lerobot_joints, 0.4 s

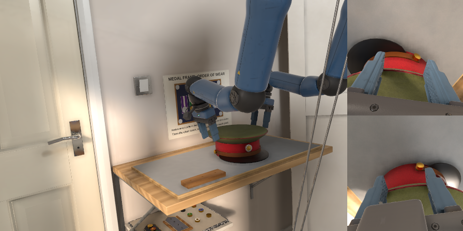R joints 5 13 89 15 -103 89, 516 -193 116, 0 26 -97, -100 1 0, 60. L joints -8 14 88 15 -99 -79, 517 97 116, 0 -26 -97, 100 0 0, 60. Torso joints 832. Base. Camera -357 777 383, 85 -50 -15, -52 -85 -9
{"right_j1.pos": 4.6, "right_j2.pos": 13.1, "right_j3.pos": 89.0, "right_j4.pos": 15.3, "right_j5.pos": -102.8, "right_j6.pos": 89.2, "right_grip.pos": 64, "left_j1.pos": -8.0, "left_j2.pos": 13.9, "left_j3.pos": 87.9, "left_j4.pos": 14.9, "left_j5.pos": -99.5, "left_j6.pos": -79.4, "left_grip.pos": 64, "t1.pos": 832.1, "forward.pos": 0.0, "left.pos": 0.0, "turn_left.pos": 0.0}

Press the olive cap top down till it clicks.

{"right_j1.pos": -1.6, "right_j2.pos": 13.5, "right_j3.pos": 92.6, "right_j4.pos": 15.5, "right_j5.pos": -105.1, "right_j6.pos": 96.3, "right_grip.pos": 64, "left_j1.pos": -14.0, "left_j2.pos": 15.9, "left_j3.pos": 89.1, "left_j4.pos": 14.7, "left_j5.pos": -101.2, "left_j6.pos": -72.9, "left_grip.pos": 64, "t1.pos": 832.0, "forward.pos": 0.0, "left.pos": -0.1, "turn_left.pos": 0.0}
